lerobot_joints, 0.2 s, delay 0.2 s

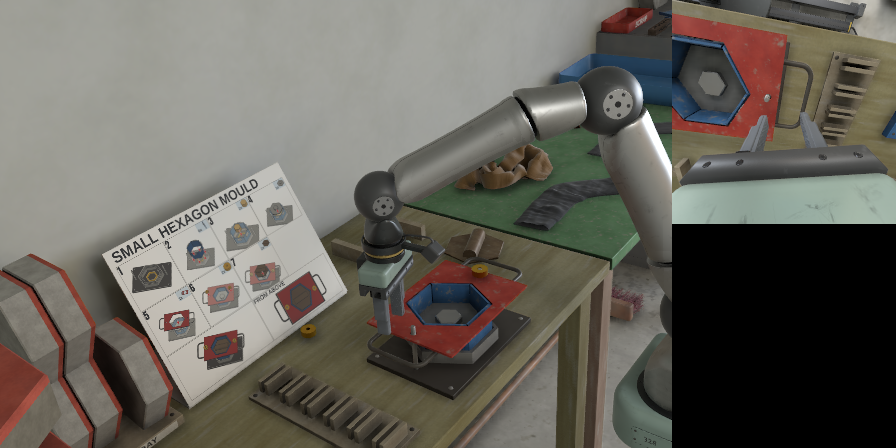R joints 83 20 39 97 -13 68 34, 336 -390 928, 0 0 -100, 97 24 0, 46. Torso joints 353. Base. Camera 1127 290 1660, -63 -62 -46, -65 75 -11
{"j1.pos": 83.4, "j2.pos": 19.8, "j3.pos": 38.5, "j4.pos": 96.7, "j5.pos": -13.0, "j6.pos": 68.0, "j7.pos": 34.4, "grip.pos": 42, "t1.pos": 353.5, "forward.pos": 0.0, "left.pos": 0.0, "turn_left.pos": 0.0}

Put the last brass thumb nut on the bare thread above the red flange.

{"j1.pos": 82.7, "j2.pos": 31.9, "j3.pos": 36.1, "j4.pos": 83.1, "j5.pos": -19.0, "j6.pos": 71.3, "j7.pos": 26.7, "grip.pos": 42, "t1.pos": 354.3, "forward.pos": 0.2, "left.pos": 0.0, "turn_left.pos": 0.0}
